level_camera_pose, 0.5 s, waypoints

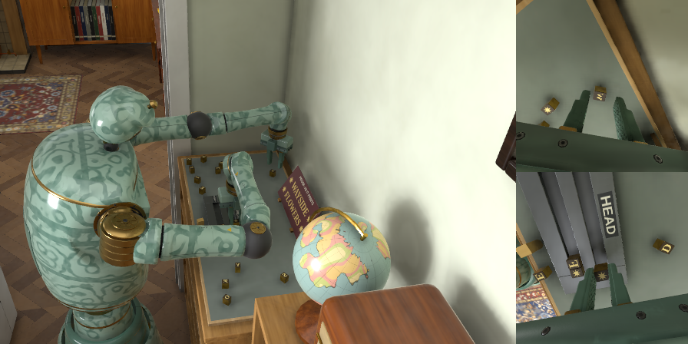R -14 1025 1183, 0 100 0, 97 0 23, 19. L 120 1032 1525, 0 100 -1, 85 -1 -52, 35. Base. Camera 1941, 3 58 82, 100 -5 0
R496756546500600500597500523019 L530758631500600499585499448035 B500500500

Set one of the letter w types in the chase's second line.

R497758546499600500598501520008 L530760632500600499586499449035
